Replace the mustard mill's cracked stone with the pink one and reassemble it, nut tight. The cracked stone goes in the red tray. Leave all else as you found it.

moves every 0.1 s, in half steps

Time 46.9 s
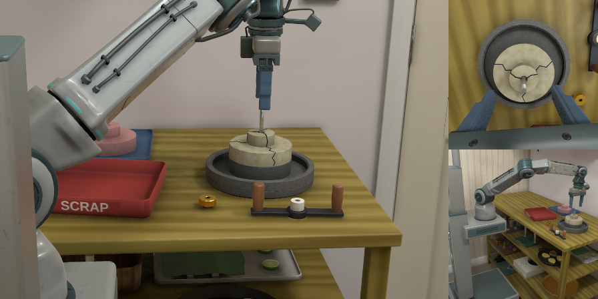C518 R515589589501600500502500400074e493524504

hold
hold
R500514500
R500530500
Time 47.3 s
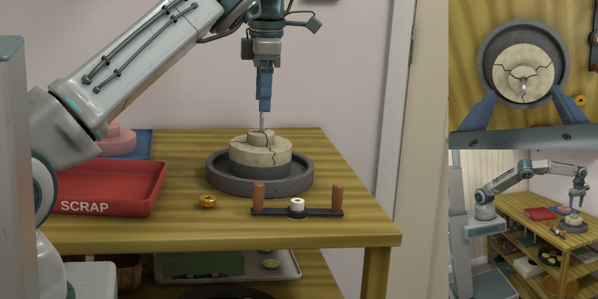C518 R515591589500600500502500400074e493524504

R500552500
R500562500
R498564500
R500554500
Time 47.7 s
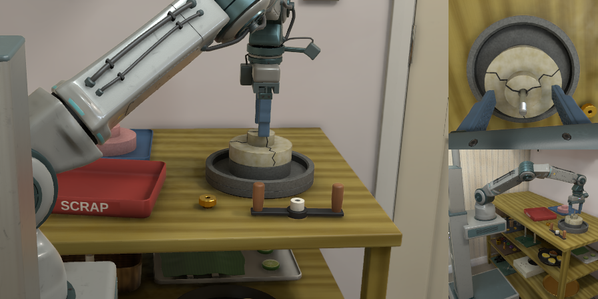C518 R515603589500600500502500400074e495528504

R500538500
R500522500
R500512500
R500504500
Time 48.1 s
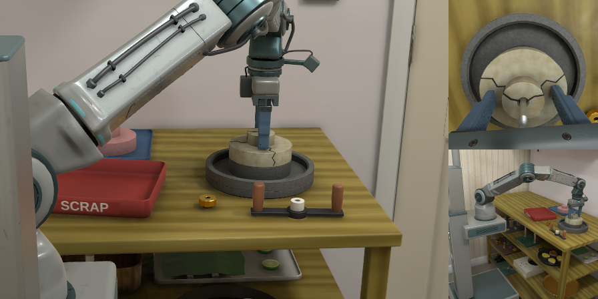C518 R515607589500600500502500400074e496529505

hold
R500498500500500500460
R500498500500500500460
R500500500500500500460
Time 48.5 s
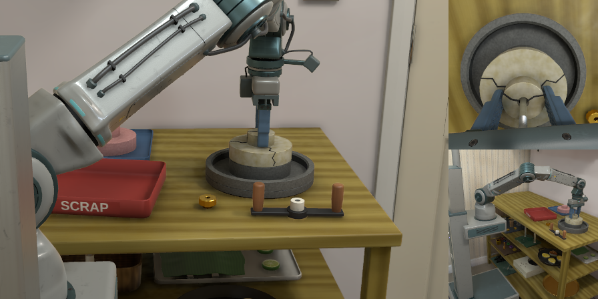C518 R515607589500600500502500400051e496529504

R500500500500500500490
R500500500500500500490
R500500500500500500490
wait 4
R500484500
R498466500
R498440502
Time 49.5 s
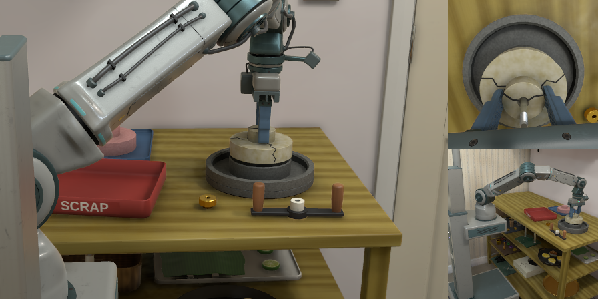C518 R515604589500600499502499400051e496529504

R496422499502500498500e489476492
R498410498
R500414498
R498418498
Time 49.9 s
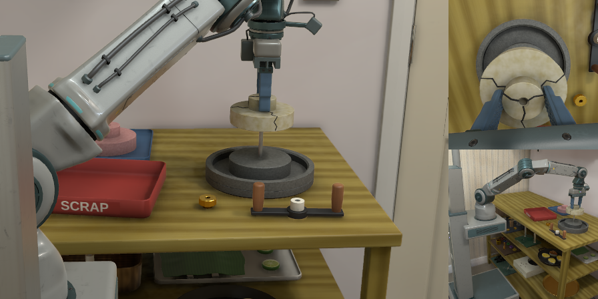C518 R515588589500600500502500400051e493524503

R494424499
R481430493
R460442485
R431470474
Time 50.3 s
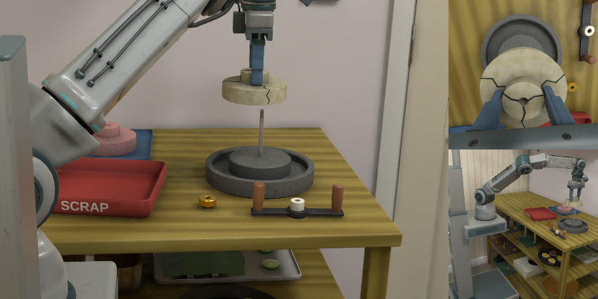C518 R510576588500600500502500400051e489518502

R410496467e482454459
R402516466
R402524466
R404530466
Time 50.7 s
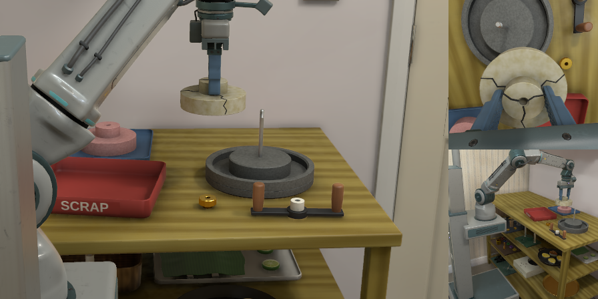C518 R492580582500600501502501400051e485509493

R404530466
R406530466
R406530468498500500500e475478492
R406530466
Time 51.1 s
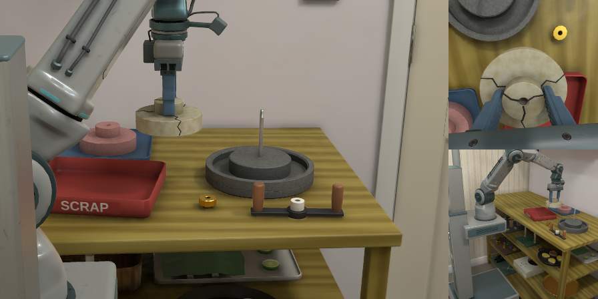C518 R472588575500600500502500400051e479503490

R406532466
R406530466
R406532468
R414538470
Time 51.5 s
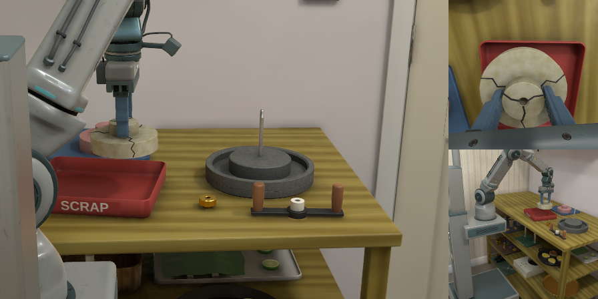C518 R450598567500600500502500400051e472499491

R423546473
R448540481
R473530490
R492514497
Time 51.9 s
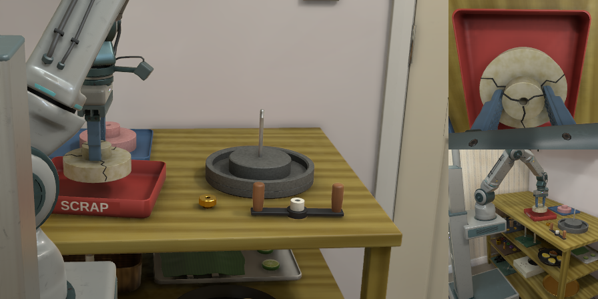C518 R441607564500600500502500400051e469499495

R500500500
hold
hold
hold
hold
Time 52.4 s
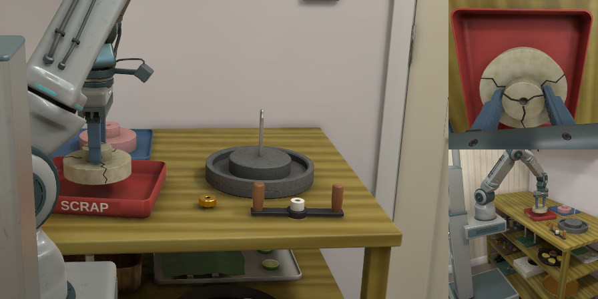C518 R441607564500600500502500400051e469500496

R500508498e509508508
R500526498
R500538500
R500538500
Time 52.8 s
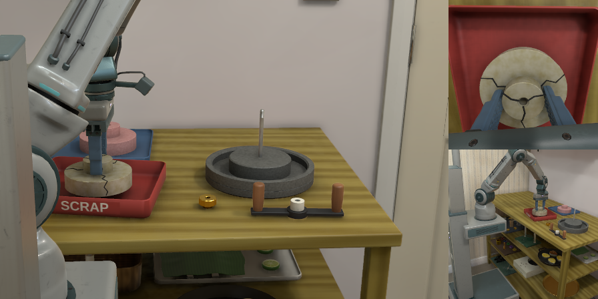C518 R441613564500600500502500400051e471502499

R498528498
R500514498
R500502498
hold
hold
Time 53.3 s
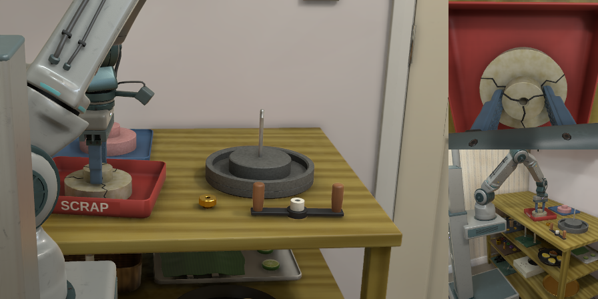C518 R441617564500600500502500400052e472504501

R500510500500500500522
hold
hold
hold
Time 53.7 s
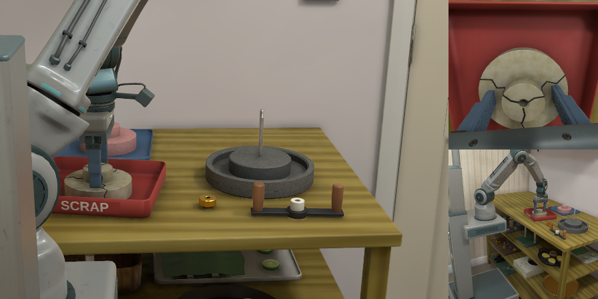C518 R441618564500600500502500400074e472504502

R500490500
R498466500
R498446512
R498442536
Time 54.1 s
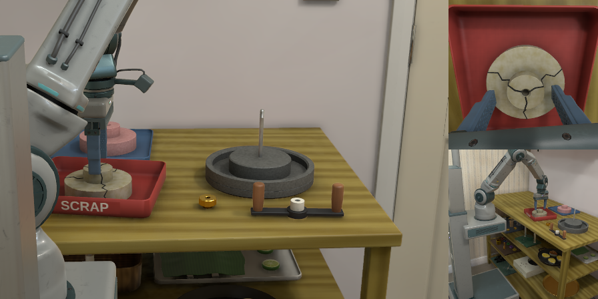C518 R441610566500600500502500400074e471502499

R495454566
R493470592
R493484606e500552571
R492490610e498560577
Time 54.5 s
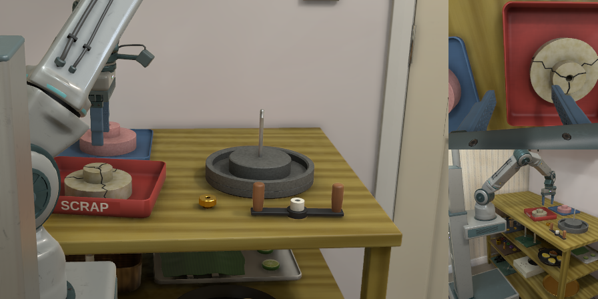C518 R440605582500600500502500400074e470508508

R494494610
R492492610
R492494610
R492494610502500500500
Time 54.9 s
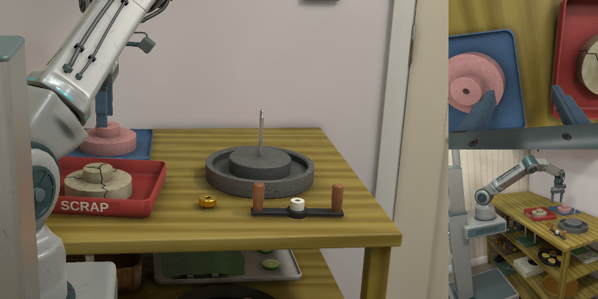C518 R438604605500600499502499400074e466521525

R494500610
R492508608
R494520586
R497528554
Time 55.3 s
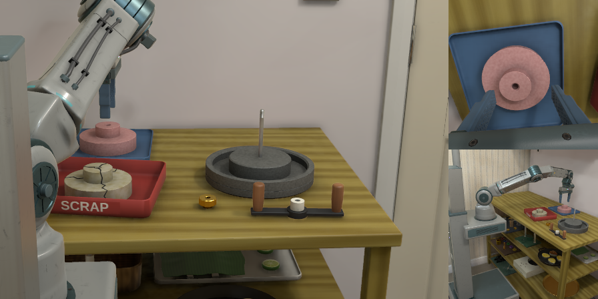C518 R437606626500600499502499400074e454539540

R502524525502500500500
R501512508
hold
hold
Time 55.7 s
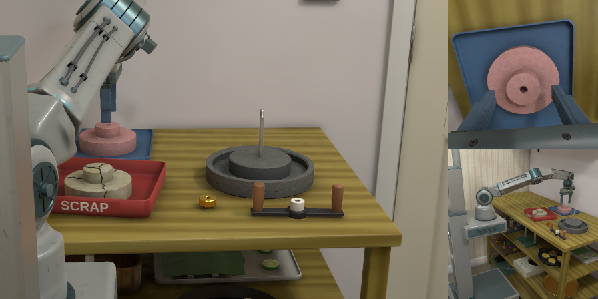C518 R437609630500600500502500400074e452543543

hold
R498512500
R494524499
R496536501
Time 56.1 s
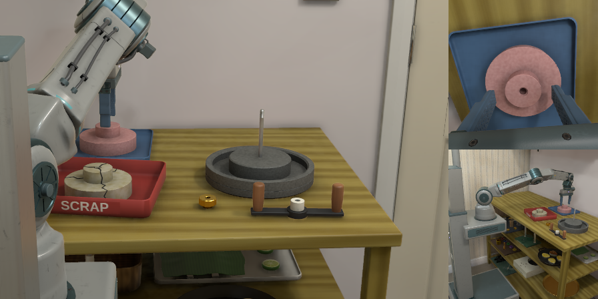C518 R436612630500600500502500400074e452543543

R498538502
R500532500
R500520500
R500508500
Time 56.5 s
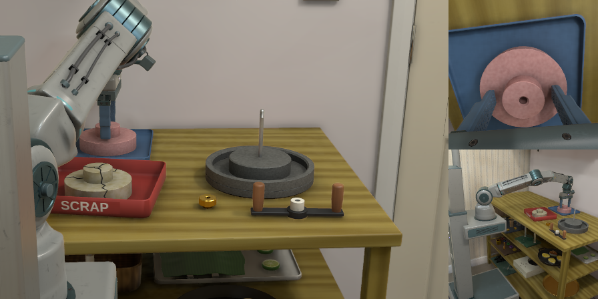C518 R436618630500600500502500400074e452546543

hold
hold
R500500500500500500460
R500500500500500500460
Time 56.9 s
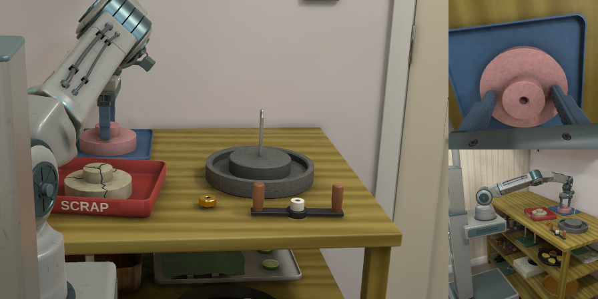C518 R436618630500600500502500400059e452546543

R500500500500500500460
R500500500500500500460
R500500500500500500490
R500500500500500500490e506504499
R500500500500500500490
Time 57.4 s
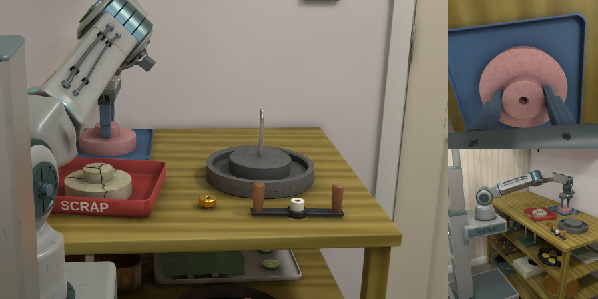C518 R436618630500600500502500400051e453546544

hold
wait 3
R500486498
R503470496
R520442489
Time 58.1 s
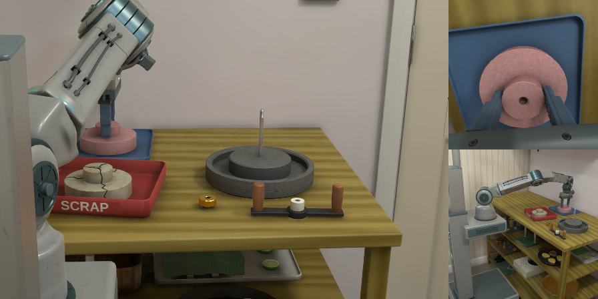C518 R436618630500600500502500400051e453546543

R540424478
R566418466
R580432458
R587444453
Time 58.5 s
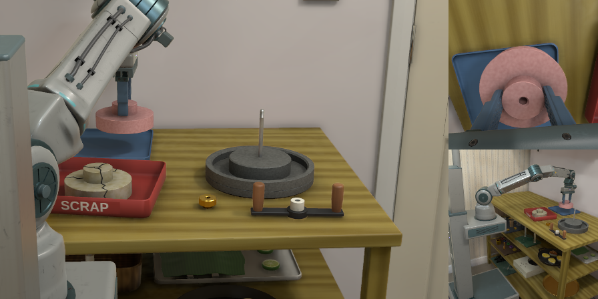C518 R448603624500600500502500400051e461535536

R587452453
R589452454e555466450
R587452453
R589452454
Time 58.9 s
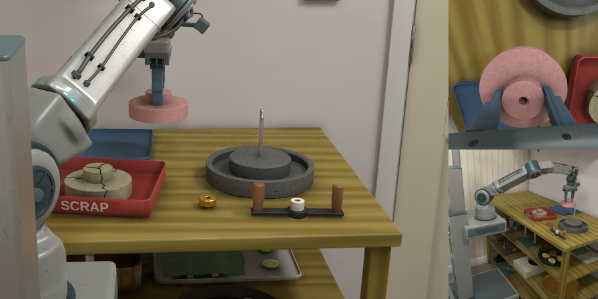C518 R466594614500600500502500400051e472528526

R587452453
R587452453
R587452453
R587454453
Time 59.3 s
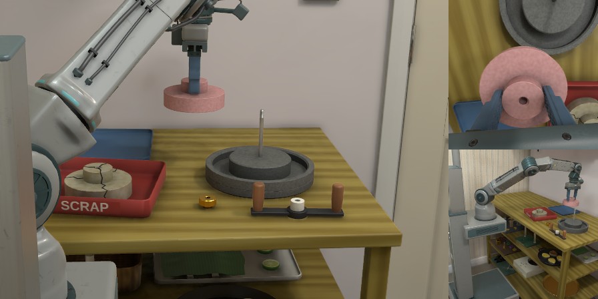C518 R485586605500600500502500400051e480522516

R586454455
R589456454500500498500
R589460454e532496465
R586476455e534504467
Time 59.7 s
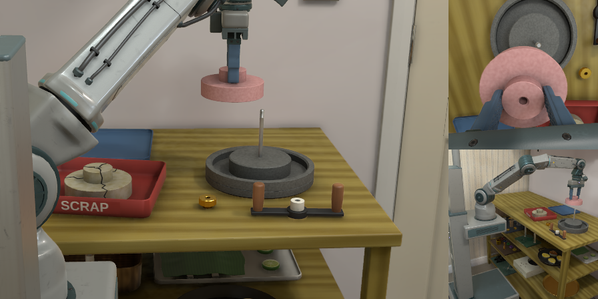C518 R501579596500600500502500400051e485520508

R580496458e531506473
R553514472e521506481
R525520486e514506490
R505514497e505504497
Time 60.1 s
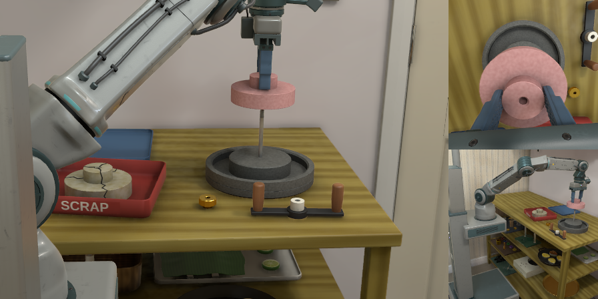C518 R515580589500600500502500400051e491521504

hold
hold
hold
hold
hold
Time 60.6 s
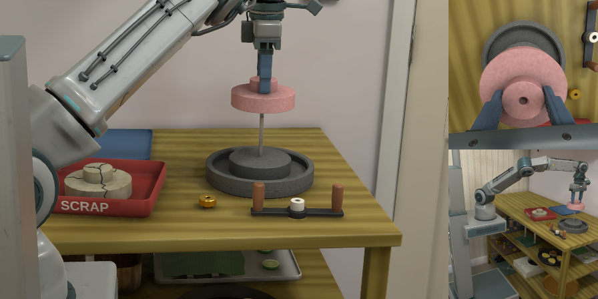C518 R515581589500600500502500400051e491522504

hold
R498492498
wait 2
R498502498
R498510498
R498516498
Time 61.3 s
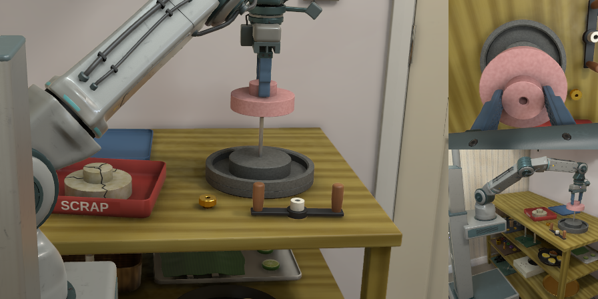C518 R515584589500600500502500400051e491522503

R498520498
R500534498
R500548500
R500558500
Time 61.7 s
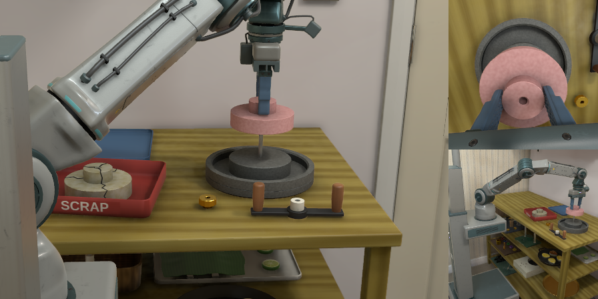C518 R515593589500600500502500400051e493524503

R498558500
R500554498
R500544498
R500530498
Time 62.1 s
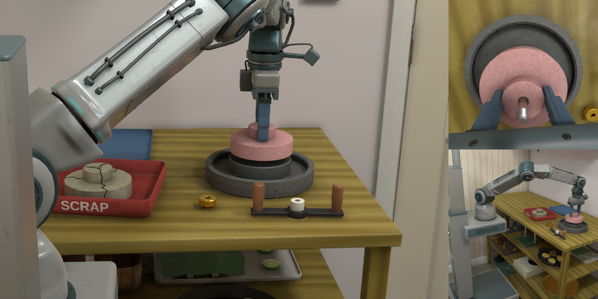C518 R515605589500600500502500400051e495527504

R498516500
hold
hold
hold
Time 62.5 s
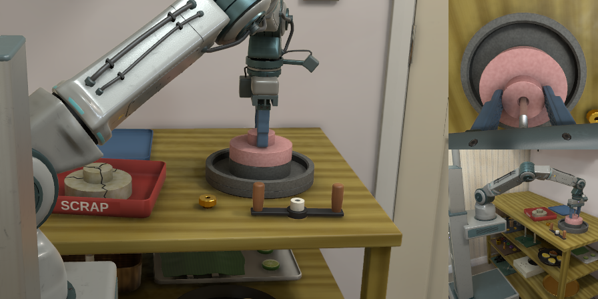C518 R515607589500600500502500400051e496528505

R500498498500500500522
hold
hold
hold
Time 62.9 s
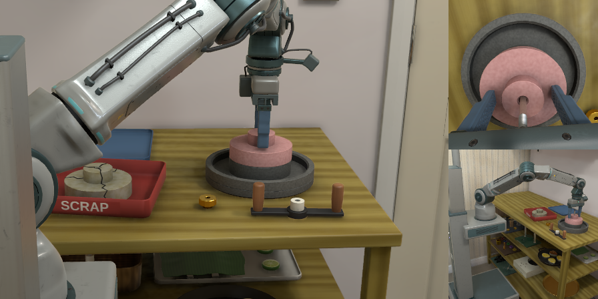C518 R515607589500600500502500400073e496528505

R498492498
R498472498
R498444500
R500418500e489480492
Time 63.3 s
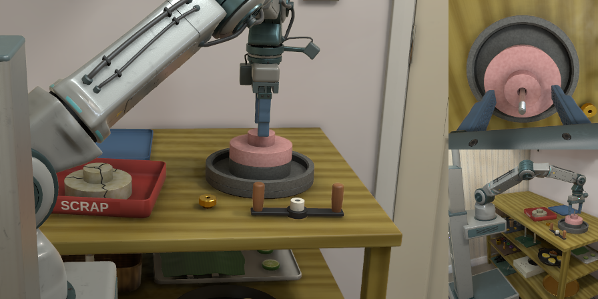C518 R515599589500600500502500400073e494526504

R502412488500500500482
R510426465
R518454440
R528486415
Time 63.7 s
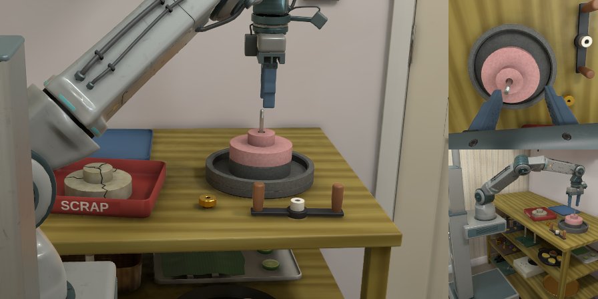C518 R518586580500600500502500400055e493519497

R535512400
R535528398
R532540402e513480421
R532550406e516490428
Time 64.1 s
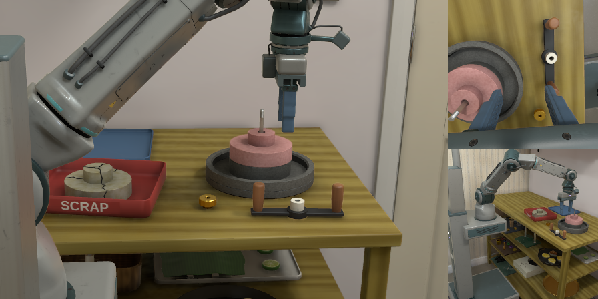C518 R524591562500600500502500400055e495512480

R528564415
R524576431
R516576454
R510562477
